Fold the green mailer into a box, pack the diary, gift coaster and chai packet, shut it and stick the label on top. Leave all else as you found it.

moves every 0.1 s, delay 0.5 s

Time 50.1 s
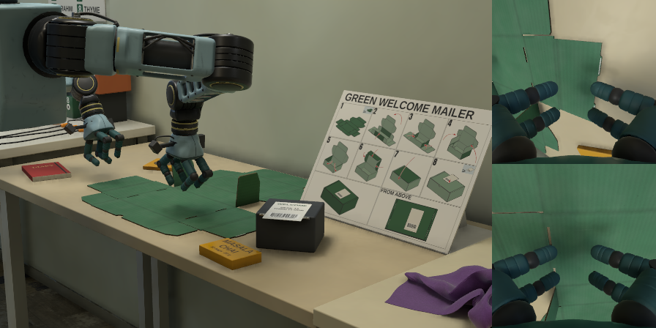C514 R462616670495600507435491576034t519475610i519525610m481525609r481475610e491537598 L408616740531589466442546567033t519525609i519476609m481476609r481525609e321539742

hold
R502502494 L498502494501500501500
hold
hold
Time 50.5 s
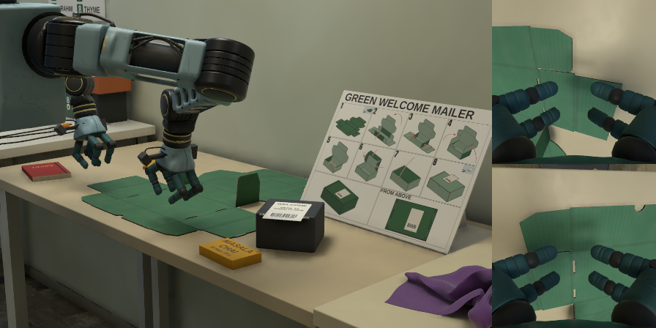C514 R458617649487598516436479574034t519475610i519525610m481525609r481475610e489537572 L404616720520596479437529572033t519525609i519476609m481476609r481525609e321539742

hold
L499499499
R499499499 L498499499
R498499499 L498499499
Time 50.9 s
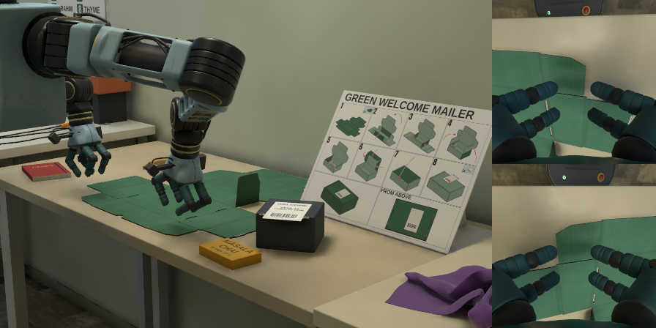C514 R463619639486598516436479574034t519475610i519525610m481525609r481475610e485536561 L402619710515598485436521574033t519525609i519476609m481476609r481525609e325542743

hold
hold
hold
R491495519e510498524 L506494512495500497500
